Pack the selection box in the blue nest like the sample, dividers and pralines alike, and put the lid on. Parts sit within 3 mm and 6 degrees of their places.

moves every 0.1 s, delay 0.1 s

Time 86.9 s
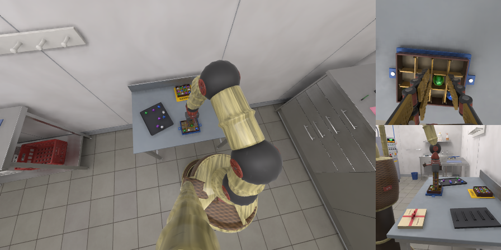C568 R507735350500600500595500531033e522570311

hold
R498492499
R492487499
R476487500
R460493500
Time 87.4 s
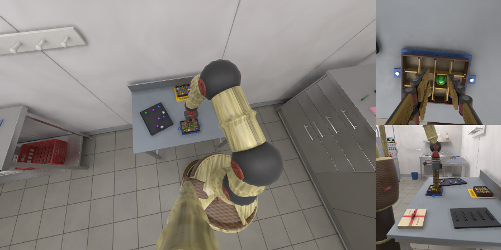C568 R504732350500600500595500531033e522568310

R448497501
R444498502
R443498502
R443498502
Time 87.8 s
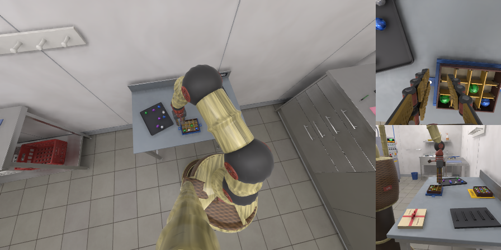C568 R483731351501600500595499531033e511570308

R443498502
R444498501
R445498502
R447499502
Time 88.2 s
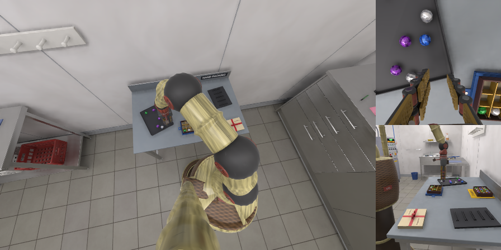C568 R458731352501600499595499531033e498575306

R455500501
R465502500
R479505500
R490506500
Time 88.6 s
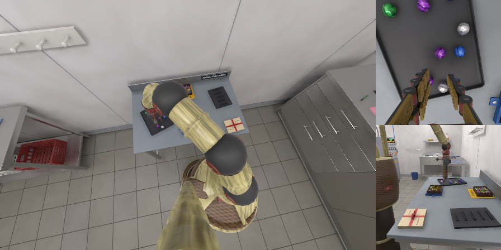C568 R441732353501600499595500531033e489581305

R498504499
hold
hold
hold
